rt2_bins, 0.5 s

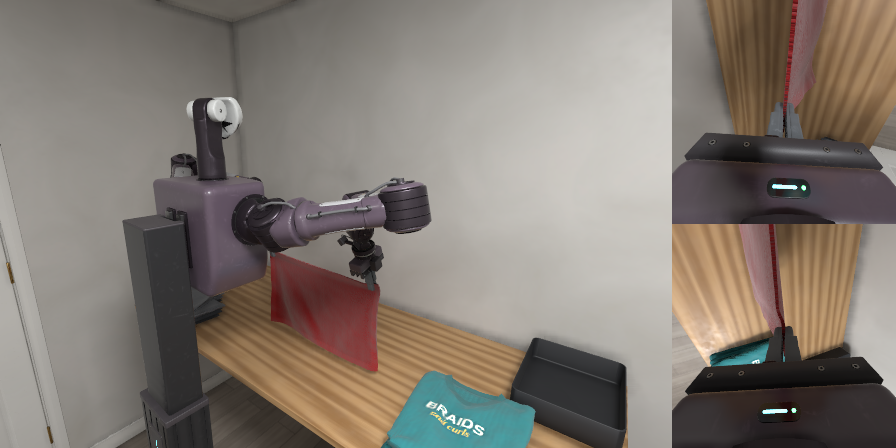R 415 -259 331, 34 0 -94, 94 0 34, 3. L 416 226 331, 34 0 -94, -94 0 -34, 3. Base. Camera -413 -844 779, 73 64 -24, 66 -75 0

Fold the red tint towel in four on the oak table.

0 137 128 112 127 130 128 254 138 129 112 127 130 128 254 128 128 128
